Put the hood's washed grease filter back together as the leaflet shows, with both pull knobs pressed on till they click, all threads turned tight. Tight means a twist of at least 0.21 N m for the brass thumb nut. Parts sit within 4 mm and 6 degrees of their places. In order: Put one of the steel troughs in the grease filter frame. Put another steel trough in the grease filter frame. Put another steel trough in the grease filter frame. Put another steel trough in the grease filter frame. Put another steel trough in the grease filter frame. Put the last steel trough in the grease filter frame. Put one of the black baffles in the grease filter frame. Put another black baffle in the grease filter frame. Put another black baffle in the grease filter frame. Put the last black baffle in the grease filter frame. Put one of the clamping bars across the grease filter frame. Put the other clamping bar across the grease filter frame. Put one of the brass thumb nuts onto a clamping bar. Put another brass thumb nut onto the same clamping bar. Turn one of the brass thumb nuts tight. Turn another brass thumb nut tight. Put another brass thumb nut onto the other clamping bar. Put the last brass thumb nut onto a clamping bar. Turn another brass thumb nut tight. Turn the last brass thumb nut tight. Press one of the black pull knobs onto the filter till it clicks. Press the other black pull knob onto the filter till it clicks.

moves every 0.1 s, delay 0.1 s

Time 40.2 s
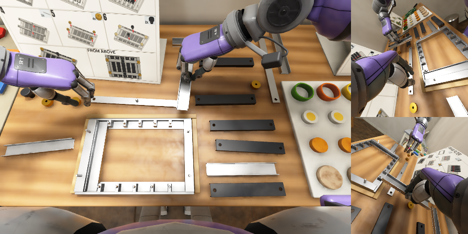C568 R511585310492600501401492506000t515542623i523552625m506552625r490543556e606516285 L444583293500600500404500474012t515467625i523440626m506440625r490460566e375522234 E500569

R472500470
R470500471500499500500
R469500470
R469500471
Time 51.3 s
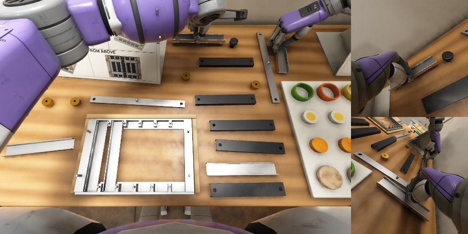C568 R588601352500600501400500502000t516543623i523554625m506552624r490540559e604530287 L521597358500600501499501400000t515457624i523447625m505447625r490458557e450546306 E500569

R500487500 L503473493500511500500
R500485500r500501498 L505479489501516500500
R500482500 L507486485501522500500
R499481500 L508491483501527500500
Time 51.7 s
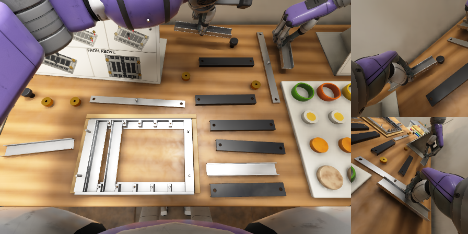C568 R588595352500600501400500502000t516543623i523554625m506552624r490542557e605527286 L523587354500600502479502402000t515457624i523447625m505447625r490458556e445541307 E500569

R500483500 L508495482501529499500
R500486500 L508499480501531499500e482497497
R500492500 L508501480501531499500e484496497
R500495500 L509500480501531498500e487497498
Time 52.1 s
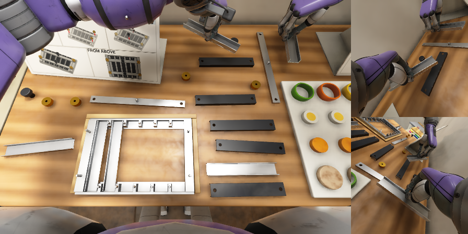C568 R588589352500600501400500502000t516543623i523554625m506552624r490542556e607524285 L527585346502600504439504421000t515457624i523447625m505447625r490458556e438540306 E500569

L509501479500532498500
R500499500 L509500479500532498500
Rt502534480r500501500 L509499481501531498500t506462478i496521489r500499500
L508500482500530498500
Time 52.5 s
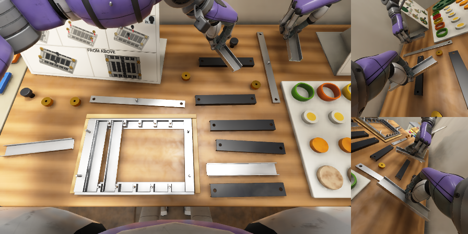C568 R588588352500600501400500502000t516543623i523554625m506552624r490542556e607523284 L530585338505600503411506454000t515457624i523447625m505447625r490458556e434538305 E500569

L507501483499526498500
L506500486500522498500
L504500491500515499500
L503500494500509500500
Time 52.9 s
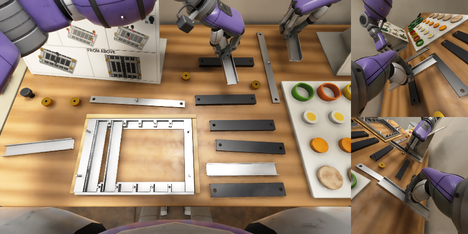C568 R588588352500600501400500502000t516543623i523554625m506552625r490543556e607523284 L534585330509600501401509495000t515457624i523447625m505447625r490457556e435540305 E500569

hold
L501500499499501500500
L500500500
L500500500500500500500
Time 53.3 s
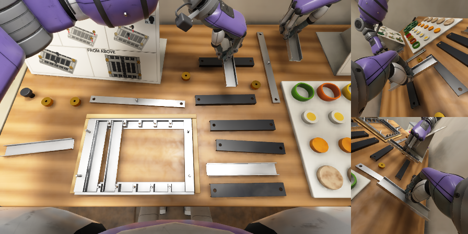C568 R588588352500600501400500502000t516543623i523554625m506552625r490543556e607523284 L534585329509600500400509500000t515457624i523447625m505447625r490457556e437541306 E500569

hold
B496503500
B488508500
B480514500
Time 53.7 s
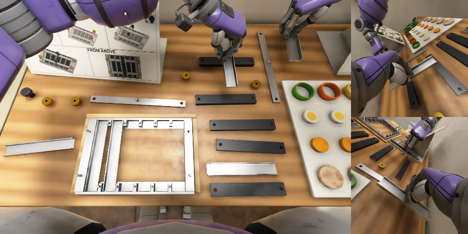C568 R587588352500600500400500502000t516543623i523554625m506552625r490543556e607523284 L534585329509600500400509500000t515457624i523447625m505447625r490457556e437541305 E500569

Rt501534480 B472520500
L498499498 B465525500
B459529500
B455532500
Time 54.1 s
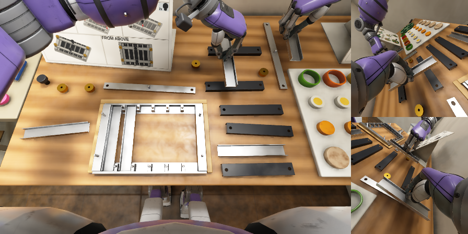C568 R587588352500600500400500502000t515543623i523554625m506552625r490543556e608523286 L534585329509600500400509500000t515457624i523447625m505447625r490457556e438541308 E500569

B453533500
B450535500
B450535500
B452534500
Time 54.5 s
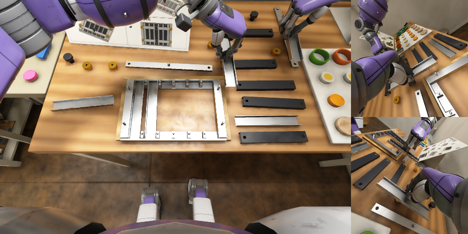C568 R588588352500600501400500502000t515543623i523554625m506552625r490543556e609524287 L534585329509600500400509500000t515457624i523447625m505447625r490457556e439541308 E500569

B455532500
B458530500
B464526500
B470521500
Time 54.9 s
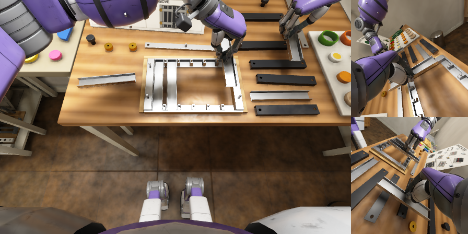C568 R588587352500600501400500502000t515543623i523554625m506552625r490543556e609524287 L534585329509600500400509500000t515457624i523447625m505447625r490457556e438541308 E500569

B477516500
B486510500
Lt505463478 B494505500
Rt500534480i496480489
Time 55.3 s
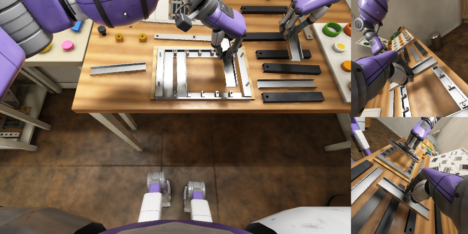C568 R588587352500600501400500502000t515543623i523554625m506552625r490543556e608524285 L534585329509600500400509500000t515457624i523447625m505447625r490457556e437541307 E500569

hold
hold
hold
hold
